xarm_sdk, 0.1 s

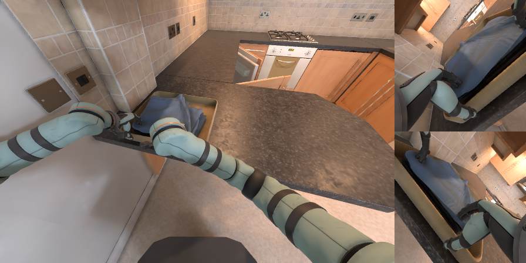R 469 69 973, 14 -1 -99, 99 -9 14, 60, tips 13 3 105, 18 75 106, 4 76 105. L 525 257 972, 14 -3 -99, -97 19 -15, 60, tips 12 -3 105, 18 -76 105, 3 -76 105. Base. Head 0 39. Camera 147 2 1364, 69 0 -73, 0 -100 0
right.set_servo_cartesian([469.3, 69.2, 972.6, 171.8, 0.0, 84.8])
right.set_gripper_position(631)
right.move_thumb(12.6, 3.1, 104.6)
right.move_index(18.0, 75.1, 105.6)
right.move_middle(3.5, 76.0, 105.4)
left.set_servo_cartesian([525.2, 257.5, 972.5, -171.6, 0.1, -101.2])
left.set_gripper_position(637)
left.move_thumb(12.4, -2.8, 104.6)
left.move_index(17.8, -75.6, 105.4)
left.move_middle(3.3, -76.1, 105.2)
base.move(0.0, 0.0, 0.0)
head.move(0.1, 39.0)

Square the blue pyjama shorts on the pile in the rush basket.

right.set_servo_cartesian([470.6, 70.4, 972.0, 171.8, 0.0, 84.8])
right.set_gripper_position(634)
right.move_thumb(12.7, 3.2, 104.5)
right.move_index(17.9, 74.5, 105.6)
left.set_servo_cartesian([525.2, 257.6, 972.2, -171.7, 0.0, -101.2])
left.set_gripper_position(630)
left.move_thumb(12.4, -2.7, 104.6)
left.move_index(17.8, -76.1, 105.4)
left.move_middle(2.7, -74.4, 105.2)
base.move(0.0, 0.1, 0.0)
